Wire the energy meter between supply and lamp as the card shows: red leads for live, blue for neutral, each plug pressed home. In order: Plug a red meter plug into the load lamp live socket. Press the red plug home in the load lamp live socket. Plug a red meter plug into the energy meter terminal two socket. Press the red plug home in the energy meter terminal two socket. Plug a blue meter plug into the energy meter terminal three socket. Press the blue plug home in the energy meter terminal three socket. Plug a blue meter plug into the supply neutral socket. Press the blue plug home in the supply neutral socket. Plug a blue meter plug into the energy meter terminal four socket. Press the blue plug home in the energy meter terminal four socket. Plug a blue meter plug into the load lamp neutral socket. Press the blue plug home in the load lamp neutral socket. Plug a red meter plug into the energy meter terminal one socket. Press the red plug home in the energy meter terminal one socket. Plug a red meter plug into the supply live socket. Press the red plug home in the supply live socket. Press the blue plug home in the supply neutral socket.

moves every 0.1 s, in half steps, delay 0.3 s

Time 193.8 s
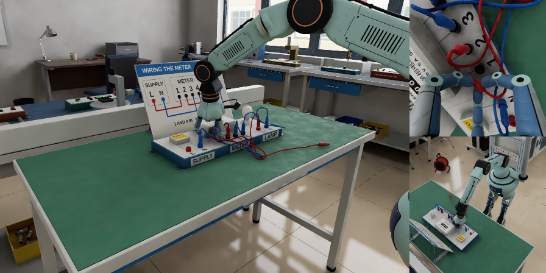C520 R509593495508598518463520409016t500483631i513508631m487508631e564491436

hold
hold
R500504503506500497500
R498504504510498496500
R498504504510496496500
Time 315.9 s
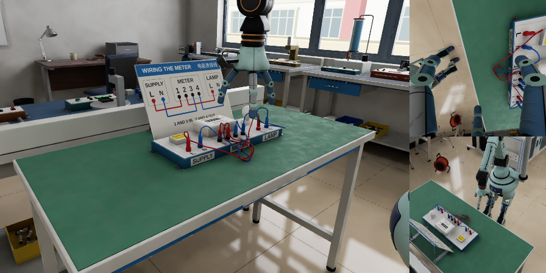C520 R530548442500600503500497600142t500418647i570541646m429541646e596442404

done
